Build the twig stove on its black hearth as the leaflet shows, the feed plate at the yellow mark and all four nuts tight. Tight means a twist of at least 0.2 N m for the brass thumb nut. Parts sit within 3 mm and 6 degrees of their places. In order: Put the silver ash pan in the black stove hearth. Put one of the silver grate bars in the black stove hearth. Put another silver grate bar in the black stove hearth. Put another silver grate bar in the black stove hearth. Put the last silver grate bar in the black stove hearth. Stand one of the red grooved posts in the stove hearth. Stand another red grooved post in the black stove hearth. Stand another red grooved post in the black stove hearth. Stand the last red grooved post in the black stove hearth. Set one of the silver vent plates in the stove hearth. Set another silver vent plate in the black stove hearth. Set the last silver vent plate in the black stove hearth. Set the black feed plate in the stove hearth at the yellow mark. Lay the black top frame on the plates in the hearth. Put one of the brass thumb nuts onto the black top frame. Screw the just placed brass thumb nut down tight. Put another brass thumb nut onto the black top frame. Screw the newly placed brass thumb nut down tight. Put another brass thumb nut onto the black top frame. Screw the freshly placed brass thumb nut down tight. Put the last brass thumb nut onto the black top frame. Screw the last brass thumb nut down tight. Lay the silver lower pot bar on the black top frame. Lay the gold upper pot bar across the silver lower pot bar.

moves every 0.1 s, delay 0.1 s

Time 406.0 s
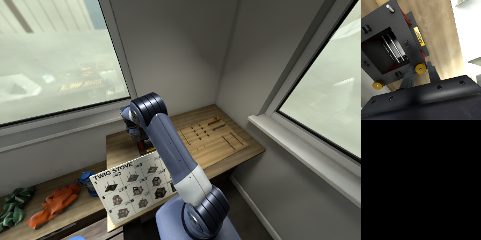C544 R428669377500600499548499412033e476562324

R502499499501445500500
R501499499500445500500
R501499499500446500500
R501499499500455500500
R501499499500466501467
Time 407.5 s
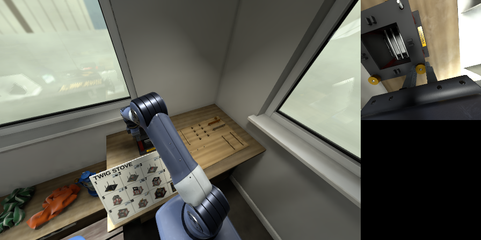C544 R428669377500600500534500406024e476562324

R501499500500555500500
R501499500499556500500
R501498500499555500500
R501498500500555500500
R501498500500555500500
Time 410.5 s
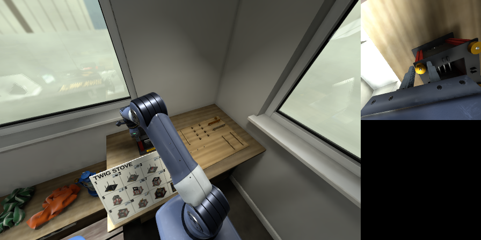C544 R428668377500600500449500586033e476562324

R502499499500446500500
R501500499500446500500
R501500500500445500500
R501499500500446500500
R501499499500445500500
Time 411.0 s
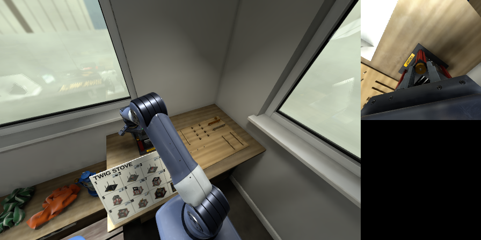C544 R428669377500600500400500500033e476562324

R501499499500445500500
R501499499500445500500
R502499500500445500500
R502499500500446500500
R501499499500446500500
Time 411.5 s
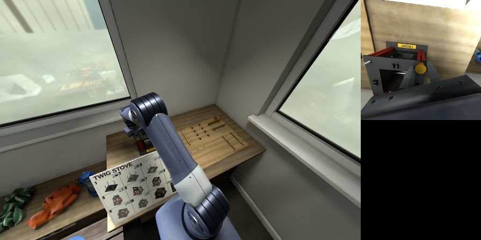C544 R428669377500600500441500419033e476562324

R501499499500445500500
R501499499500444500500
R501499500500445500500
R501499499500445500500
R501499499500446500500
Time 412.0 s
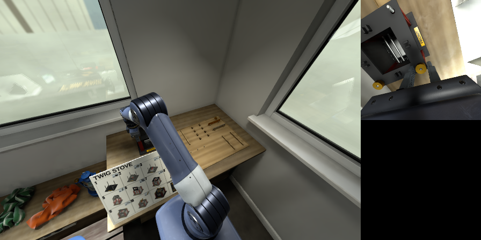C544 R428669377500600500548499412033e476562324

R501499499500445501500
R501499500500446501500
R502499500501447500500
R501499499501454500500
R501499499500467500467
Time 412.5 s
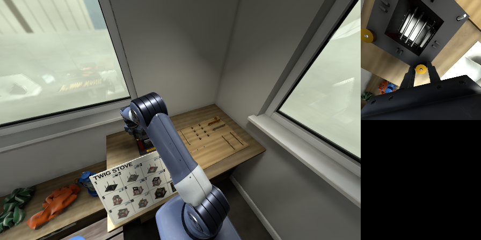C544 R428669377500600500600500495033e476562324

R501499500500494500500
R501499500500522500500
R501499499500540500500
R501499499500549500500
R501499499500551500500
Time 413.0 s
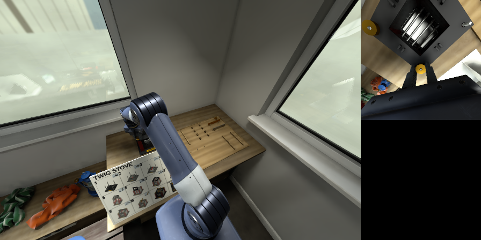C544 R428669377500600500596500472024e476562324

R501499499500551500500
R501499499500552500500
R501499499500552500500
R501499499500552500500
R501499499500552500500
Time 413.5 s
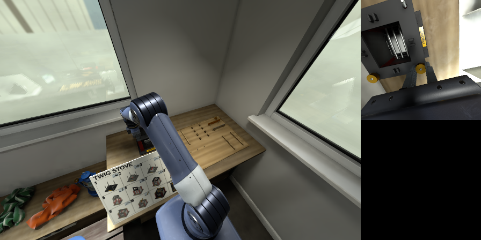C544 R428669376500600500530500405024e476562324

R501499500500553500500
R501499500500552500500
R501499500500552500500
R501499499500552500500
R501499499500553500500
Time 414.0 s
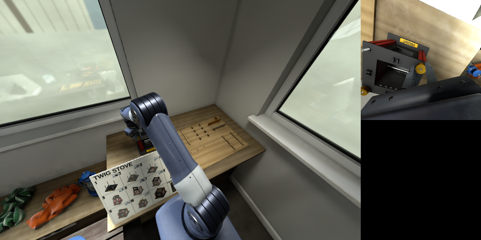C544 R428669377500600500437500422024e476562324

R501499499500553500500
R501499500500552500500
R501499500500551500500
R501499500500549500500
R501498500500544500500
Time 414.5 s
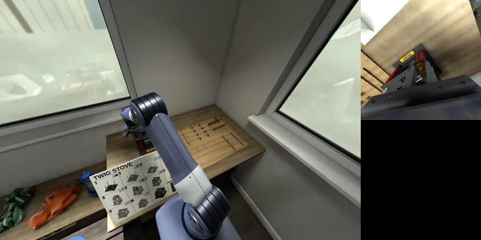C544 R428669377500600500400500509024e476562324

R501498500500538500500
R501498499500531500500
R501498499500525500500
R501498499500519500500
R501498500500512500500
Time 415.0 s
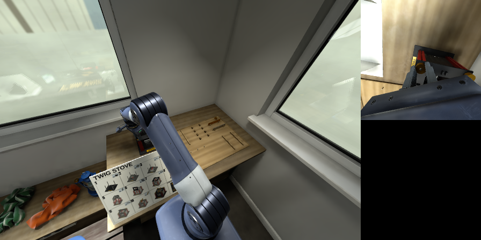C544 R428669376500600500423500564024e476562324

hold
hold
R501498500500510500500
R501498500500520500500
R501498499500523500500
